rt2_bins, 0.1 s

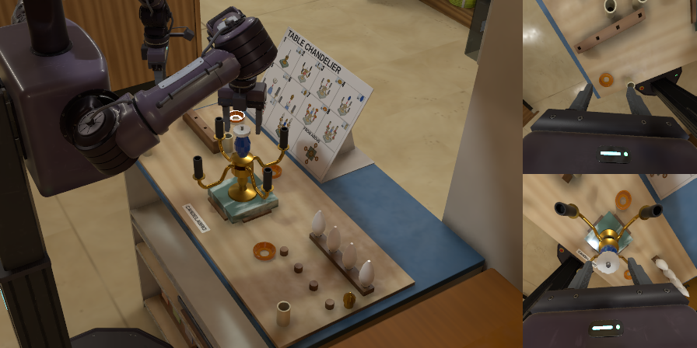R 473 -4 1054, 1 0 -100, 78 -62 1, 65. L 413 364 1008, 0 0 -100, -49 -87 0, 63. Base. Camera -199 -1228 2022, 40 67 -62, 86 -50 1

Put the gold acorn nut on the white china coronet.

0 129 114 133 128 128 137 103 128 128 128 128 128 128 110 128 128 128
